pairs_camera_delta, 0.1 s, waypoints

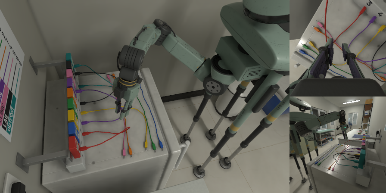R -94 59 794, -21 75 63, -78 -52 35, 22. Base. Camera 821, 5 -62 -78

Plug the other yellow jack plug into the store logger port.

position x=+61 y=+72 z=+13 rotation rx=+0.7 ry=-13.6 rz=-18.2 | base forward=+0 left=+0 turn_left=+0.0
